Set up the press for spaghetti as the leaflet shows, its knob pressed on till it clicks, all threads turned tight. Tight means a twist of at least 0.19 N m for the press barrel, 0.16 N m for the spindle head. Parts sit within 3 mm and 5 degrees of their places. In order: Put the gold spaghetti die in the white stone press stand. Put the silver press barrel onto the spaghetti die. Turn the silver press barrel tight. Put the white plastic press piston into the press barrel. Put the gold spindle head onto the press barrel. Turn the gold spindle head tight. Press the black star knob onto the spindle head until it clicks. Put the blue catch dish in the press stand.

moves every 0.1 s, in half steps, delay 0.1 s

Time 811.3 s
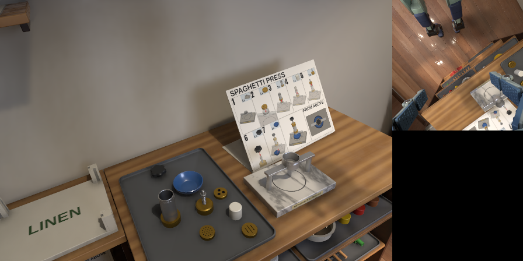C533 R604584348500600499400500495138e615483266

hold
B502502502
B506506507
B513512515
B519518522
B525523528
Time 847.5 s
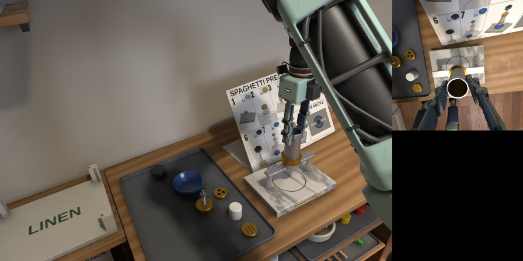C533 R560617410499600499584501554043e527507340

hold
R498500498500500500512
hold
hold
hold
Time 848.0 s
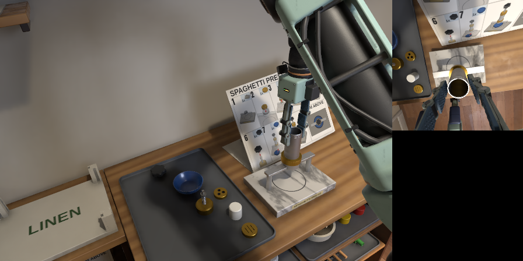C533 R560617410499600499585501553055e527507340

R500502500500482500500
R500502500500438500500
R502500500500402502500
R502498502500390502500
R502498500502390500500e530486496
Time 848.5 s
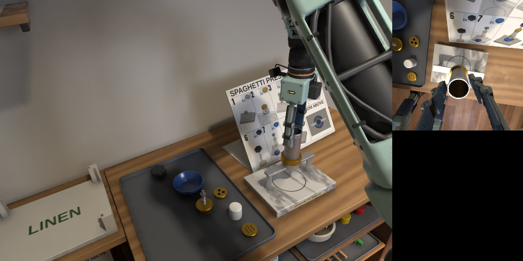C533 R560617410499600498548502588055e533504340

R500500500502388500500
R500500500502390502500
R500498500500390502500
R500498500500388500500
R500500500502388500500
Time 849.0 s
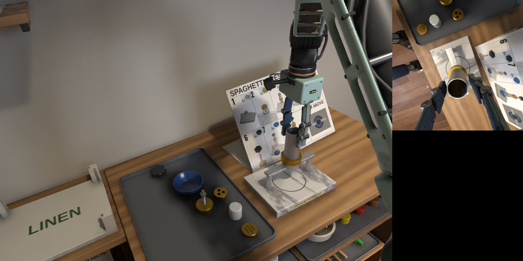C533 R560617410499600498448501585055e542500338

R500500500502388502500
R502500500500392502500
R500500502500390500500
R500500502502390500500
R500500500502390500500
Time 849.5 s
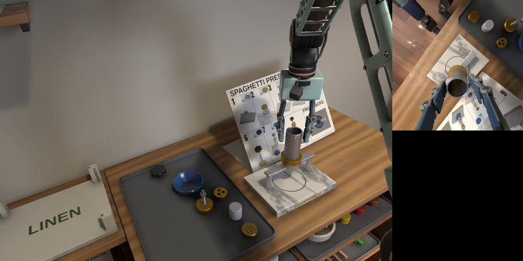C533 R560617410499600498400499508055e549499338

R500500498500390500500
R500500500500390500500
R500500500500388502500
R502500500500390502500
R502500500502390500500
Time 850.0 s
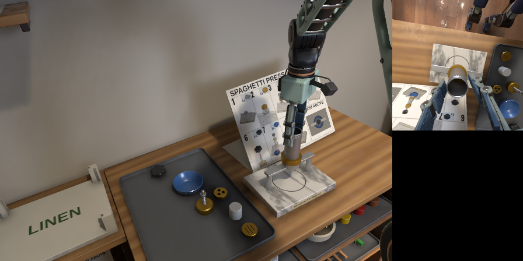C533 R560617410499600498452498412055e558498338

R500500500502388500500
R500500500500390500500
R500500500500408500500
R500500500500450500500
hold
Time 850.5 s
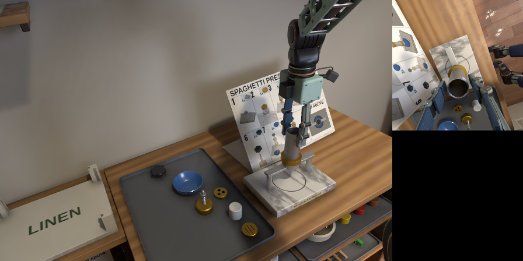C533 R560617410499600499542499409055e564498338

hold
R500500502500500502479
hold
R500500500
hold
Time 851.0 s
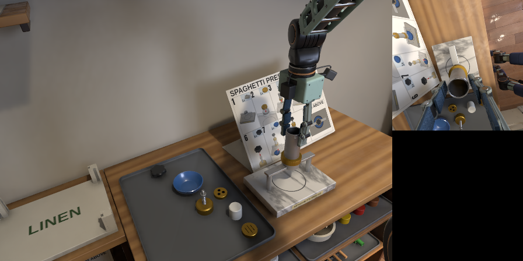C533 R560617410499600499544499410050e564498338

hold
hold
R498500500500518500500
R498500500500560500500e476498501
R498500500500596498500
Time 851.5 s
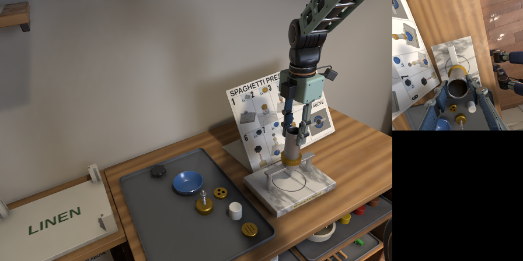C533 R560617410498600499534499406043e562497338

R498500500498610498500
R498500502498610500500
R498500502498610500500
R498500502498612500500
R498500502498612500500
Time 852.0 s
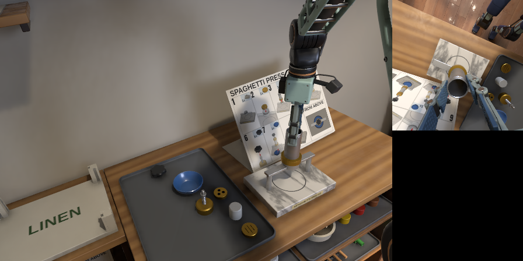C533 R560617410499600499446499416043e556497338

R500500502498612500500
R500500502500612500500
R500500502500612500500
R500500502500612500500
R500500502500610500500
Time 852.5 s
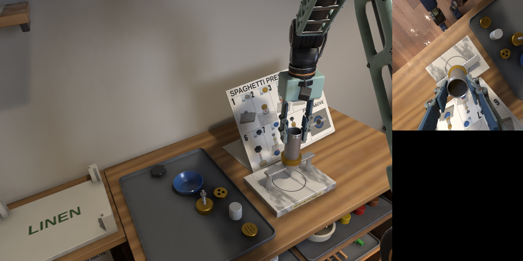C533 R560617410499600499401499515043e548499338

R500500502498612500500
R500500502498610500500
R500500500498610498500e462512504
R500500500498610498500
R500500500498610498500
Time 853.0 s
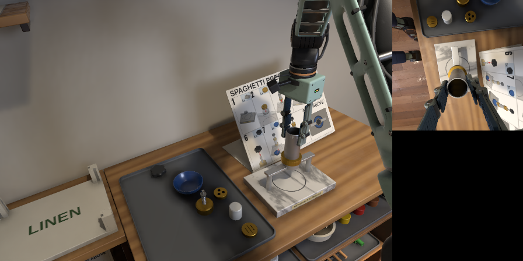C533 R560617410498600499455500589043e541500339

R500500500498612498500
R500500500496612498500
R500500500496612498500
R500500500496608498500
R500500498498594500500
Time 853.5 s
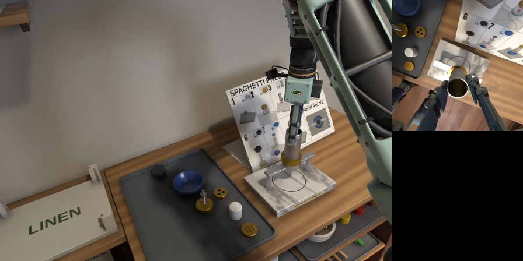C533 R560617410499600499554501584043e531504339

R500500498498554500500
hold
hold
R500502498500502500517
hold
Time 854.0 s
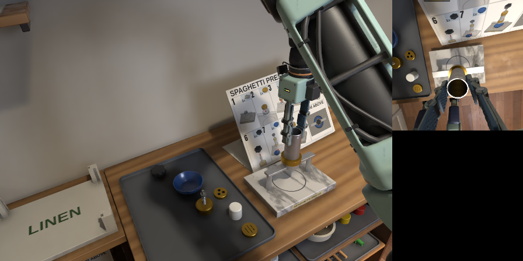C533 R560617410499600499584502554043e528507340

R500500500
hold
hold
R500484500
R500464500500498500500
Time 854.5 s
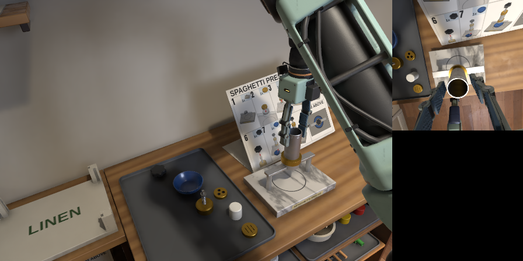C533 R560617410499600499584502554060e528507340

R484460499500476500500e499484480
R462472498500452500500e497484476
R442500497502438500500e493488480
R424528494502434502496e491496487
R409552479498432502500
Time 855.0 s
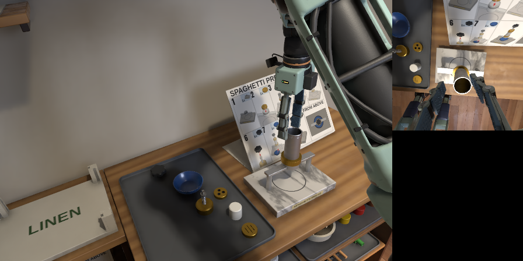C533 R556610411500600500566500575062e528503335

R414564465496432502500
R438552467498434504500
R444550461500434504500
R442552459500436502500
R444550455500436500500
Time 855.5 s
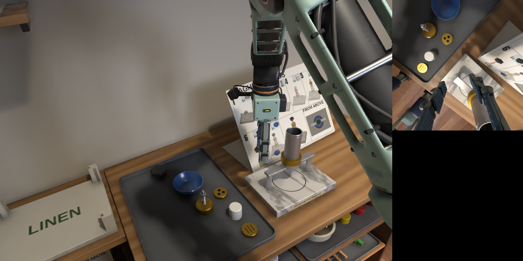C533 R534626401500600500502500600057e524502332

R446550453500436500497
R446552451500436500500
R448552455502440500500
R450554455502446500500
R460552462500466500500
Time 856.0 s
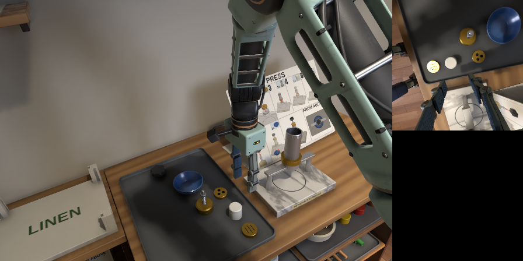C533 R521639390500600500450500587054e522503331

R471546474
R485528487
hold
R500500498500500502500
hold
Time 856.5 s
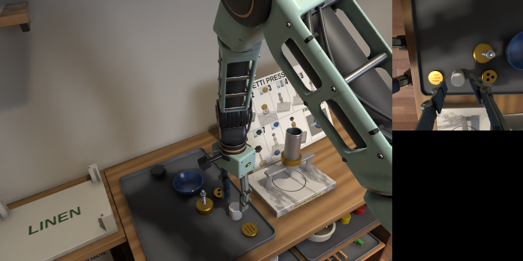C533 R514648383501600500437500578054e519506333

hold
hold
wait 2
R498500502
hold
hold
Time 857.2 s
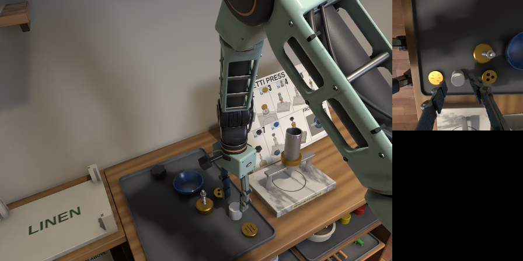C533 R514648383500600500437500578054e519506333

hold
R502516500
R504530502500498498497
R504532502
R502524500
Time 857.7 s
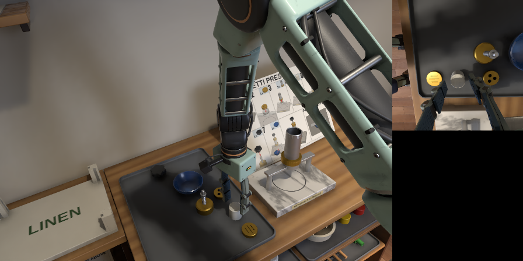C533 R515652384501600500437500577052e518508335

R502512500
hold
R500500500
R500500500500500500479
hold
hold
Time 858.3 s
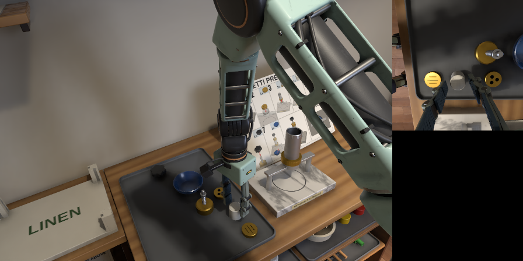C533 R515655384501600500437500577049e518510337

hold
hold
hold
R500500500500500500494
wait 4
R500484500
R500464500500498500500
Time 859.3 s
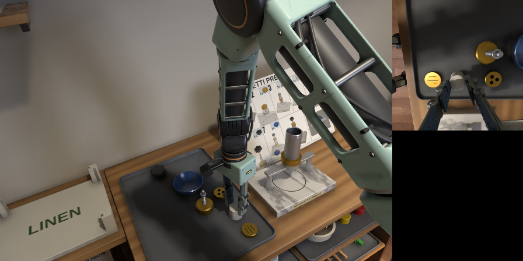C533 R515655384501600500437501577036e518509336

R500440500500494500500
R504424500500490500500
R518414507500486500500
R535410518498486500500
R549412527498486500500
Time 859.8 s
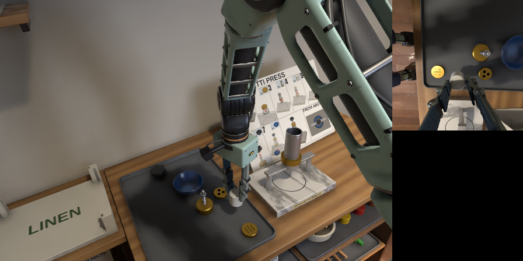C533 R517636385500600501430500572036e526498326

R554420531498484500500
R560424533500484498500
R564426533500484498500
R564426535500484500500
R562428535500486500500
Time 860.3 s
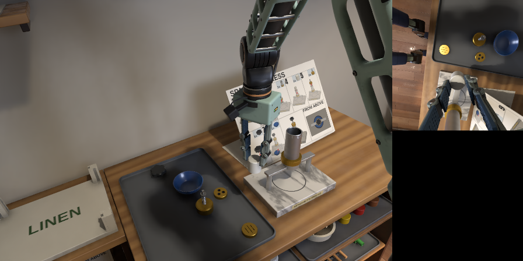C533 R533614394500600500420500561036e538492322

R564426535500486498500
R564428535500484498500
R564432537500484500500
R566438538500486500500
R566470536500490500500
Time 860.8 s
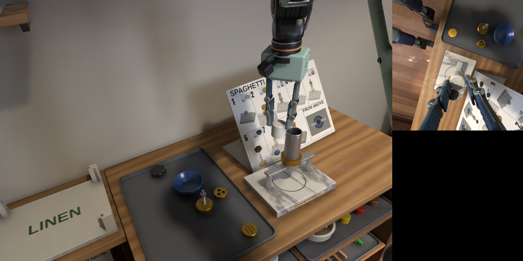C533 R550594404499600500413499548036e545490323

R560502533500492498500
R537530522
R514536509
R502524500
hold
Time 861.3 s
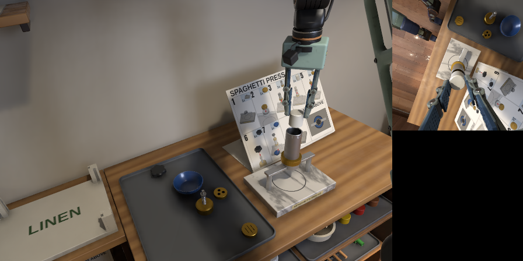C533 R560597410500600500410500544036e546493329

R498500500
hold
hold
hold
R500502500
R500506502
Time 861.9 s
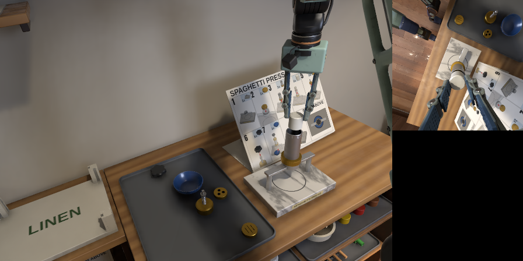C533 R560598409500600500410500544036e546493329

R500510504
R500512504
R500510502
R500510500
R500512500
